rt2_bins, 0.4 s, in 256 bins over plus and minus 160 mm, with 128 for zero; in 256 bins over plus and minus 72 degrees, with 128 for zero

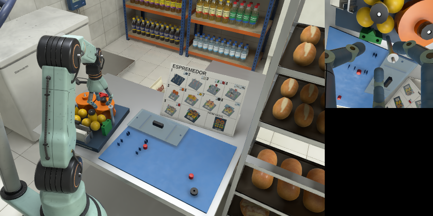R 387 204 208, 0 1 -100, 100 -8 0, 48, tips 0 -32 146, 28 16 147, -28 16 146. Base. Camera -308 -531 1022, 65 37 -66, 50 -87 1

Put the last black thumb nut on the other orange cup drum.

0 133 51 123 128 128 128 169 128 128 128 128 128 128 128 128 128 128 128 128
